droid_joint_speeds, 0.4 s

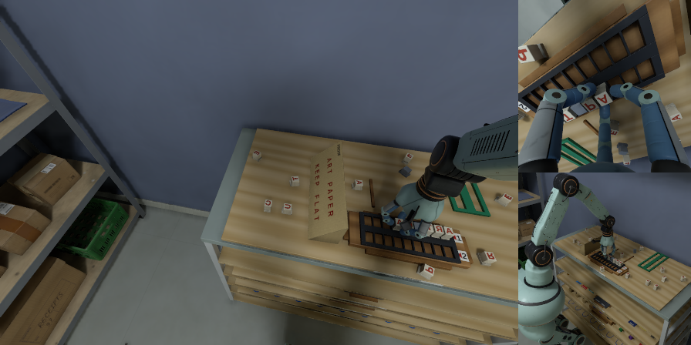R joints 10 17 116 2 39 -40, 404 -77 916, 0 -1 -100, 88 48 0, 27, tips 0 -23 147, 15 9 145, -21 12 147. Torso joints 248. Base. Camera 48 225 1489, 61 12 -78, 20 -98 0

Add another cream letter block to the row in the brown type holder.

[0.04, -0.16, 0.02, 0.02, 0.15, 0.18, 0.78, 0.000, -0.003, 0.000, 0.007, 0.004, 0.002, 0.000, 0.000, 0.000, 0.000, 0.000, 0.000, 0.000]
